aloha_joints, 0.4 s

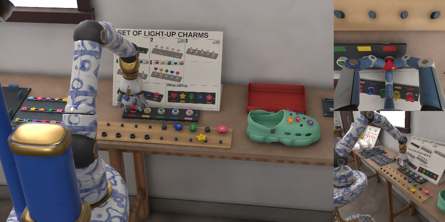R joints -2 37 -10 97 12 43 -74, 566 -40 22, 7 3 -100, 49 87 6, 22, tips 0 -19 132, 17 8 133, -17 9 132. Torso joints 450. Base. Camera -1129 -495 1236, 80 15 -58, 16 -99 -4
[-0.029, 0.654, -0.168, 1.691, 0.203, 0.746, -1.299, 0.15, 0.000, -0.019, 0.132, 0.017, 0.008, 0.133, -0.017, 0.009, 0.132, 0.450, 0.000, 0.000, 0.000]

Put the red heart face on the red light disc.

[-0.023, 0.658, -0.165, 1.684, 0.203, 0.752, -1.306, 0.17, 0.000, -0.020, 0.132, 0.018, 0.009, 0.133, -0.018, 0.010, 0.132, 0.450, 0.000, 0.000, 0.000]
